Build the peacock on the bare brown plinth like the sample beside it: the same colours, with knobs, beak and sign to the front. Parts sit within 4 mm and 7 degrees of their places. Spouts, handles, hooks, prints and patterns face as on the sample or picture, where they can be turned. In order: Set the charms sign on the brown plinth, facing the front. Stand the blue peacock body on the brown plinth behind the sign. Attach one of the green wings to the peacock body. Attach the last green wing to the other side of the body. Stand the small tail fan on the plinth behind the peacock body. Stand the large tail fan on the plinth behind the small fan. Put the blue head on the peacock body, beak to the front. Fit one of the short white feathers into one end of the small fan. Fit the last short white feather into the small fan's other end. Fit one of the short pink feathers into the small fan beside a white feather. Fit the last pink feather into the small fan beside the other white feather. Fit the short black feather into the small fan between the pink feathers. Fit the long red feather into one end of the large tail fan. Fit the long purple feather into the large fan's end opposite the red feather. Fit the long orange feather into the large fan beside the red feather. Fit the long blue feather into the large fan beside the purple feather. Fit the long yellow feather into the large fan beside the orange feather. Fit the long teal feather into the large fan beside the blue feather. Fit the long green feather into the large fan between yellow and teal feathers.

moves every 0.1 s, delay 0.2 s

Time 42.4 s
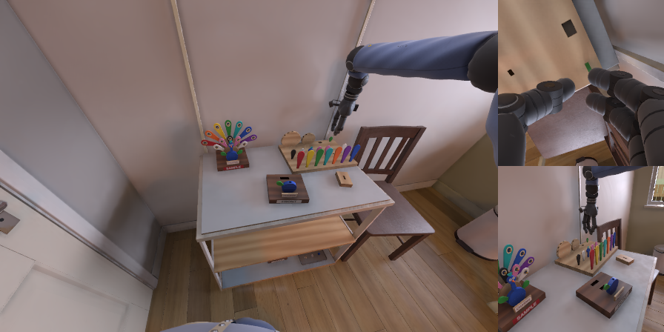C542 R619621459499600508536493593012t500482677i515517678m485517678e622518342

R499503500
hold
R498498499501500500500
R499498499
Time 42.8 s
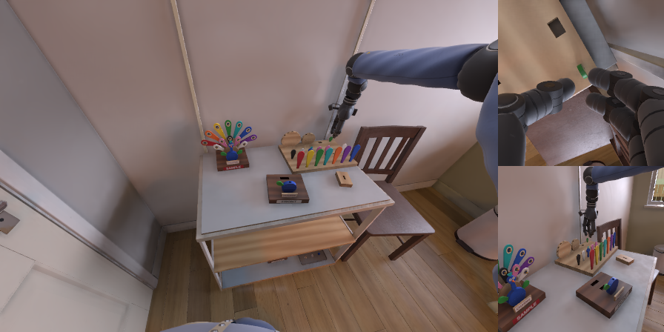C542 R619625460499600509540492591012t500482677i515517678m485517678e623520343

hold
R499500499
R499505500499500501500
R499510501
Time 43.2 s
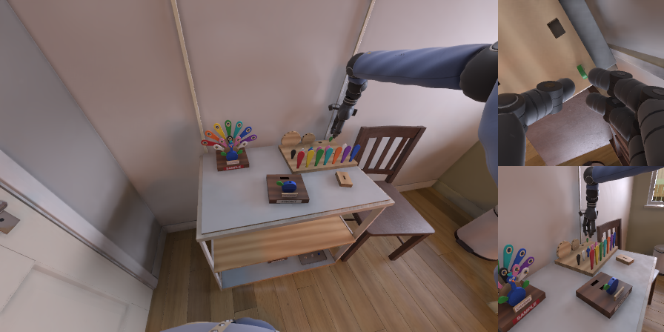C541 R619625461499600509540492591012t500482677i515517678m485517678e624520342

R499514501499500501500
R498515501
R498511500
R498506499t500504500i500496500m500497500
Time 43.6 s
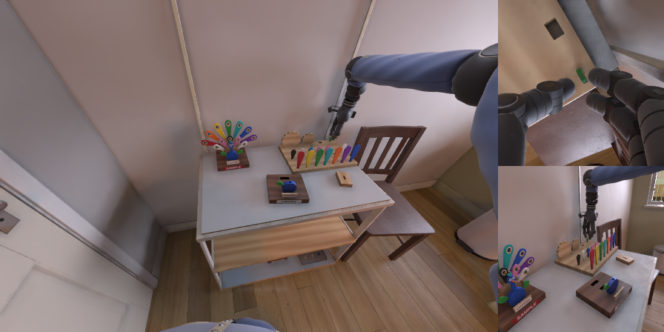C542 R619630461497600508540494591012t500482677i515517678m485517678e622524344

R499502499t500505500i500495500m500496500
R499501499t500505500i500495500m500496500
Rt500505500i500495500m500496500
Rt500505500i500495500m500496500
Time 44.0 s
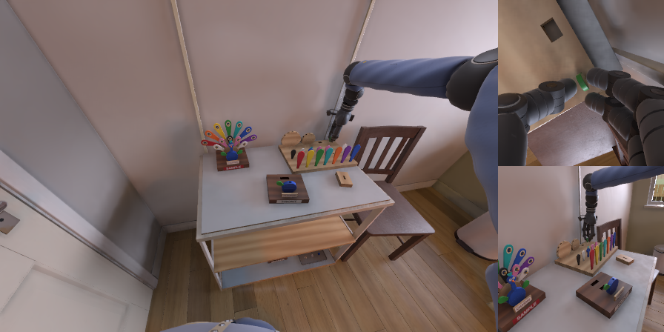C542 R619633461497600508540494591007t500485677i515514678m485515678e622526345

Rt500504500i500495500m500496500
Rt500500499i500499500m500496501
R499497499t500504498i500496498m500499499
R499492499t500510495i500492496m500495497
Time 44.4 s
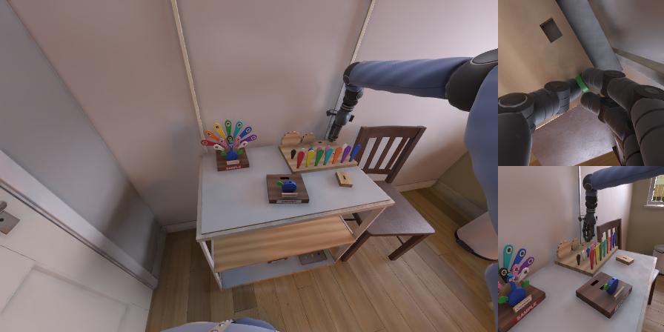C542 R619633461497600508540494591000t500490677i515510679m485510678e622526345

R499486498t500515493i500488494m500492495e491495505
R498477497500498500500t500515493i500487494m500492496
R496471494500495501500t500513494
R493468483500489503500t500512495i500486494
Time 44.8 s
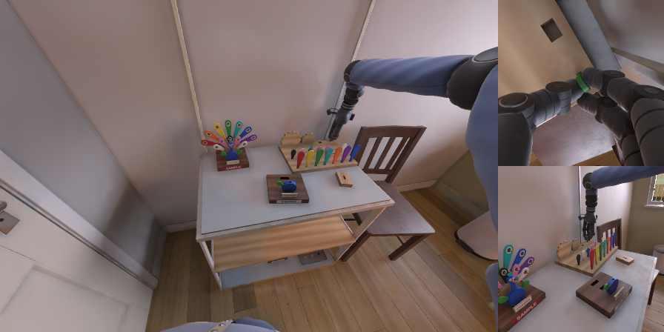C542 R619631461497600508540494591000t500492675i515510678m485506676e622524344

R487469471500482505500
R483469462500475507500
R480472456501470509500e532478468
R479475454503466511500e534481465
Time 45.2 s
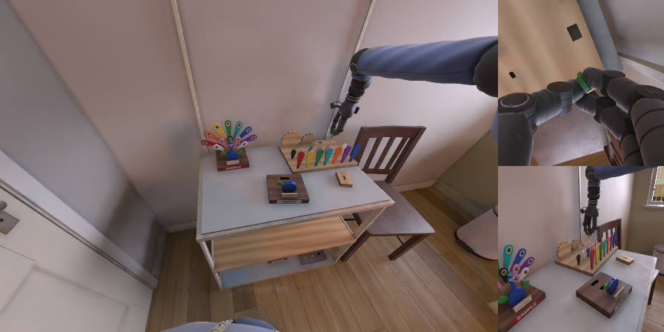C542 R615618453491599507522495598000t500493676i515510678m485505675e632512335

R479477452504464512500e534486465
R479480454506463512500e533492466
R479482455508462513500e534502468
R480485456510463513500e535512469
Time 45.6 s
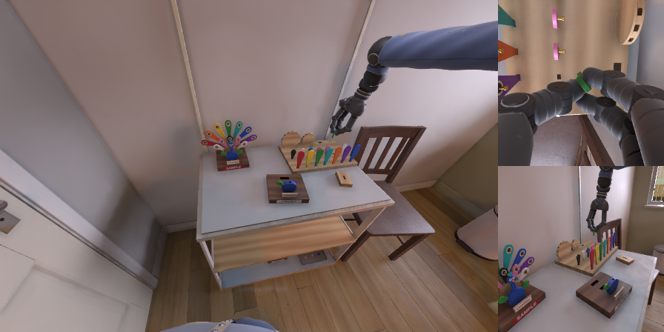C541 R608609437477597505481491598000t500493676i515510678m485505675e643505323

R480487457511463514500e532512469
R480488458513464514500e529510469
R479489458515465515500e528510469
R479493458516466515500i500485494e528513468
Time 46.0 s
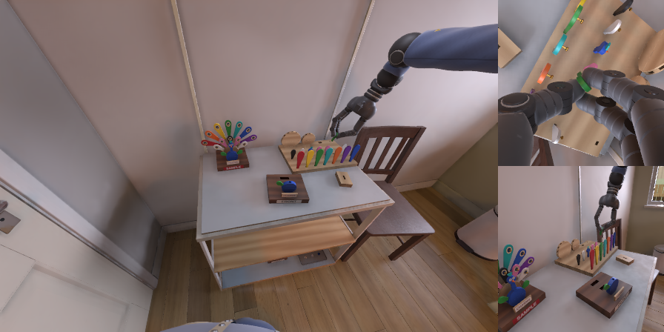C541 R598602417456590501434468568000t500493676i515510678m485505675e661507304

R478496458518467515500e526516469
R478499458520468515500e526520469
R477501458521469516500e525523470
R475505458522471517500e524526470
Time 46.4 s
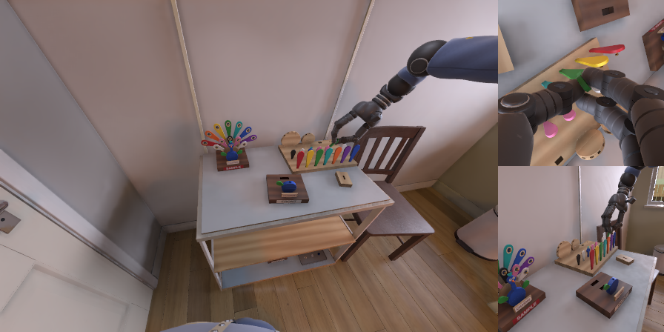C541 R590599400440580497422442521000t500493676i515510679m485505675e672512291

R474510459524472517500i500484493m500494498
R471516460525473517500
R469521461526475517500
R468526466525479516500
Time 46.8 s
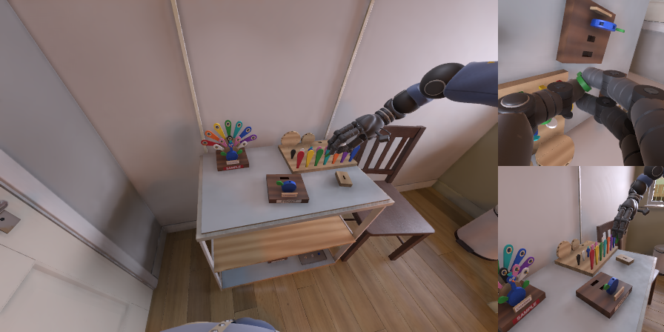C541 R579602383425566493439427469000t500493676i515510679m485505676e681522279

R468528472523482514500e509528493
R469527479519486512500e503522502
R472524485515489510500
R476520491512492508500
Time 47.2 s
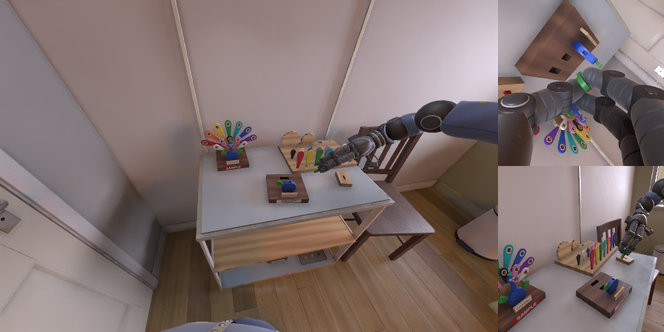C541 R568611372416554490465433434000t500493676i515510679m485504676e685531276

R480515495509495506500
R484510497506497504500
R489505498504498502500
R494501499
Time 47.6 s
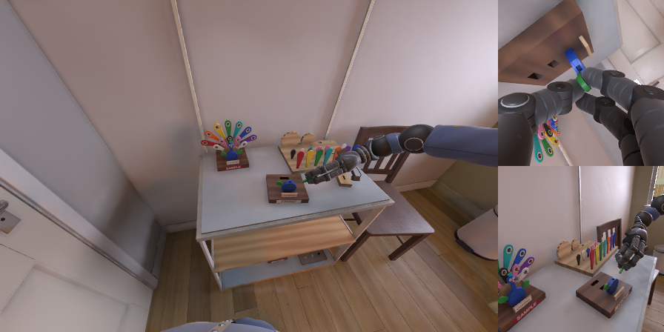C541 R557620367412545488483444419000t500493676i515510679m485504676e684538280

R497500499
hold
hold
hold
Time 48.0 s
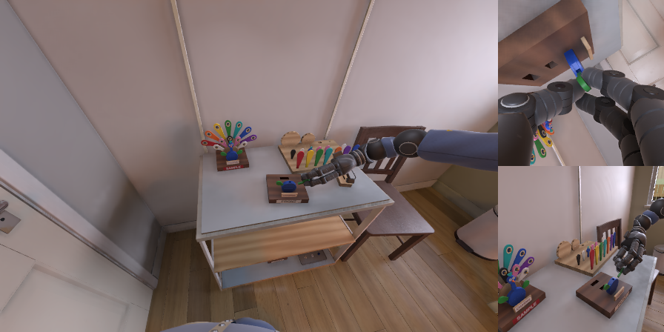C541 R555621367411544487484446418000t500493676i515510679m485504676e684539281

hold
Ri500483492
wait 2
R498499500497501500500
R497500500495501500500
R497500500494501501500
R497500500494502501500
R498501500494502500500
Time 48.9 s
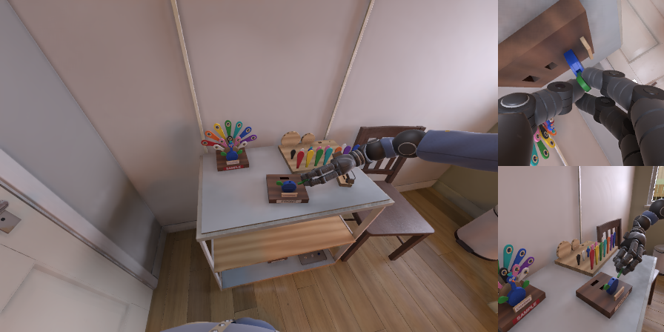C541 R555622367411544486484442421000t500493676i515510678m485504676e684540282

R498501500494501500500
R497500500496501500500
R496500500
R496500499
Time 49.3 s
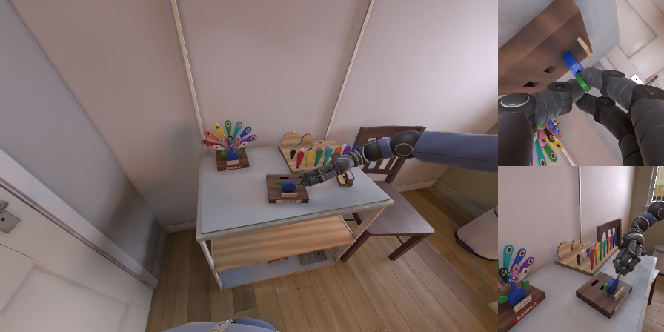C541 R554622367411542485482435426000t500493676i515510678m485504676e683541283

R496500499
R496500499e498499503
R496500499
R496500499500500500500
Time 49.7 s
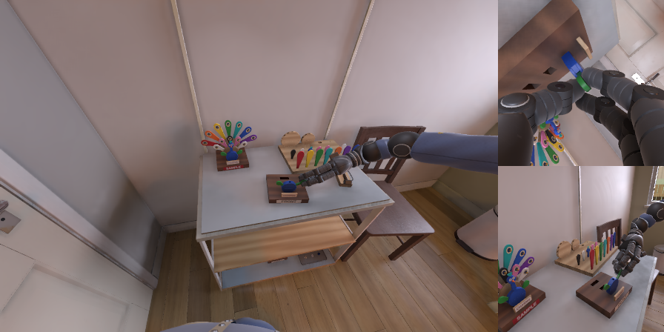C541 R553623367410542485482434427000t500493676i515510678m485504676e683542284

hold
hold
hold
R496499500500500498500t500511495
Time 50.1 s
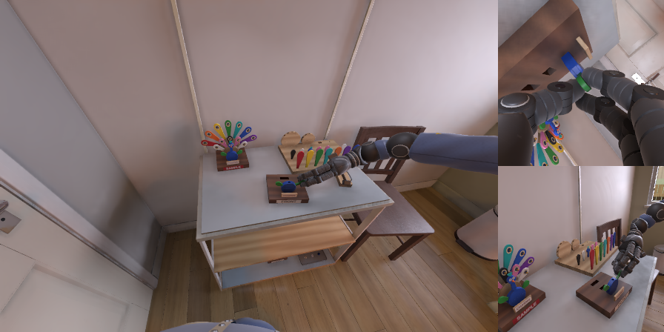C541 R552623367410542485482434427000t500493676i515510678m485504676e683541284

R493499500499500496500
R491500499499500496500
R492501499500500497500
R493501499500500498500
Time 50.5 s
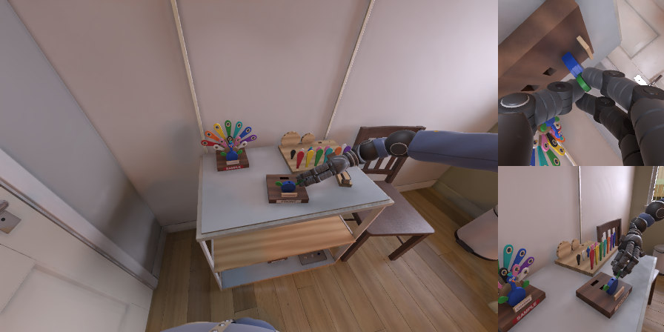C541 R550624367412545484480434427000t500493676i515510678m485504676e681539286

R493501499
hold
R497500499
hold
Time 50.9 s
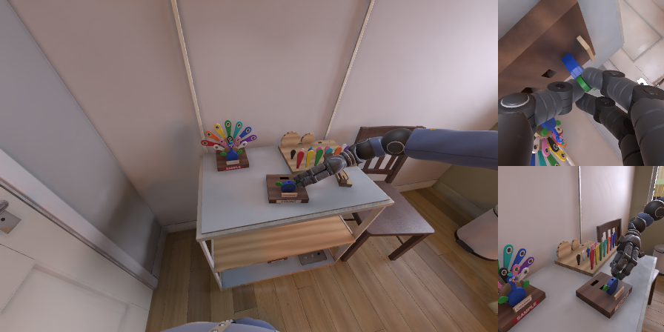C541 R549624367413546484479435427000t500493676i515510678m485504676e681539288

hold
R498499499t500505498i500491496m500497499
R499499499t500499500i500499500m500499500
Rt500498500i500501500m500501500
R499499499t500497500i500503500m500503500
R499498499t500497500i500504500m500504500
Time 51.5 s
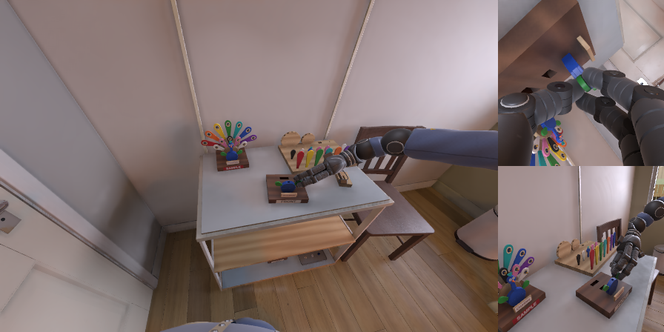C541 R549624367413546484479435427000t500492676i515511679m485505676e681539288

R500497499t500492500i500507500m500508501
R502492499t500492500i500505499m500508501
R505486500500500499500i500502499m500507501
R509477503498501498500
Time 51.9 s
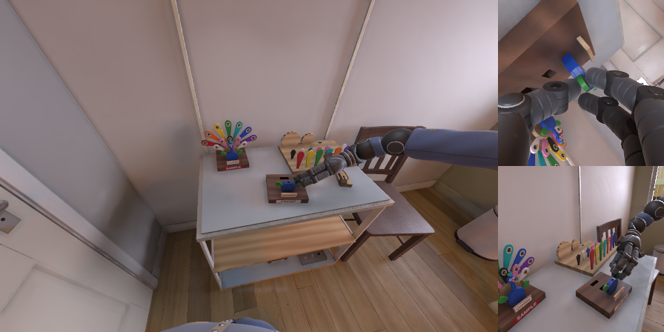C541 R549624367413546484479435427002t500487676i515515679m485509676e681539288

R512470507495504495500m500503501e501484492
R515467517490508491500e497477498
R516468527485511488500t500495500i500505500m500506500e491473508
R516473538481516485500m500506500e485472518
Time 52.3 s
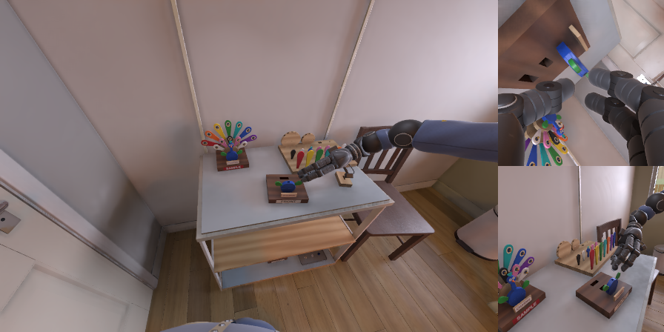C541 R553616369414549485475433430013t500481676i515517678m485516677e682535284

R515479543480519482500e479468525
R514483544479522481500
R513487543480523481500
R512490541481525481500
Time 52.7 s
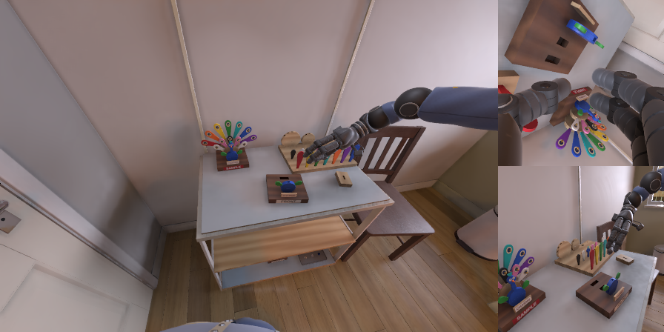C541 R561605385424564489444427461023t500477676i515522678m485522678e674520293

R511491540483526482500e470474531
R510493540484528482500e469475530
R510494540486529482500e467478531
R510497539487530483500e465482532
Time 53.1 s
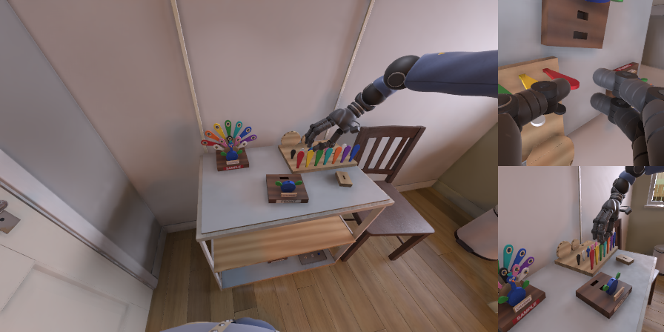C541 R566602401437578493422437498023t500477676i515522678m485522678e665512302

R510497539488530484500
R510499540490531484500
R509500542492532484500
R510503543494533484500e458493535
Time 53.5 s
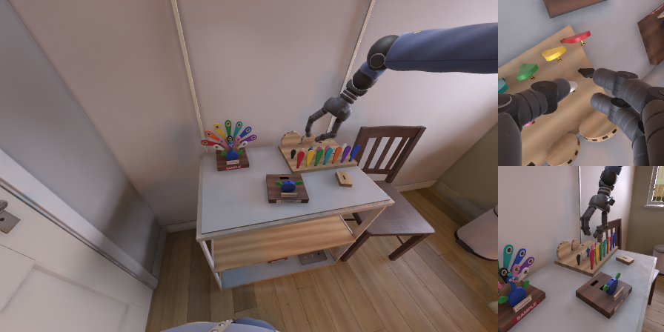C541 R572601419457591499420463548023t500476676i515522678m485522678e648503317

R510505544495533485500e455496536
R511508544497531486500e456502535
R510511542499529488500e458509535
R509515537500525490500e463513531
